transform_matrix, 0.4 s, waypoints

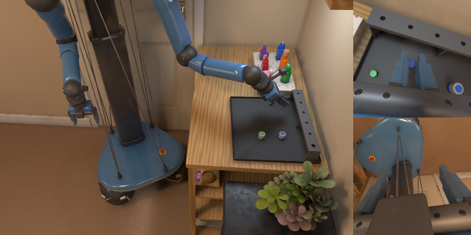R 148 -225 807, -14 2 -99, -35 -94 3, 94. L 534 584 916, 26 66 -70, 93 -36 0, 17. Base. Camera 1224 -178 1821, -65 25 -72, 40 92 -5
right matrix: 0.928 -0.347 -0.138 0.148 -0.348 -0.937 0.020 -0.225 -0.137 0.030 -0.990 0.807; gripper: 0.094
left matrix: 0.252 0.933 0.256 0.534 0.658 -0.359 0.662 0.584 0.710 0.001 -0.704 0.916; gripper: 0.017
base: 0.000 0.000 0.000

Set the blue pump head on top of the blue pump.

right matrix: 0.928 -0.347 -0.138 0.148 -0.348 -0.937 0.021 -0.225 -0.136 0.029 -0.990 0.807
left matrix: 0.063 0.995 0.071 0.471 0.701 -0.095 0.707 0.546 0.711 0.005 -0.703 0.994; gripper: 0.009
